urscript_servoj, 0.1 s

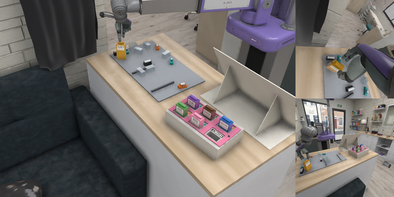R joints 20 93 272 -27 -103 108, 714 -325 1028, 9 11 -99, -66 -74 -14, 41, tips 15 20 122, 24 76 123, 6 76 123, -9 32 78, -18 32 71. Torso joints 709. Base. Camera 1454 958 1869, -44 -61 -65, -82 58 1
servoj([0.3461, 1.6172, 0.272, -0.4727, -1.7974, 1.8889])
rq_move(142)
set_thumb([0.015, 0.020, 0.122])
set_index([0.024, 0.076, 0.123])
set_middle([0.006, 0.076, 0.123])
set_ring([-0.009, 0.032, 0.078])
set_little([-0.018, 0.032, 0.071])
set_torso([0.709])
set_base([0.000, 0.000, 0.0000])

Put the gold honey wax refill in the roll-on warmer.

servoj([0.3498, 1.6077, 0.274, -0.4760, -1.7900, 1.8948])
set_thumb([0.015, 0.019, 0.122])
set_ring([-0.008, 0.031, 0.077])
set_little([-0.018, 0.033, 0.070])
set_base([0.000, 0.000, 0.0003])
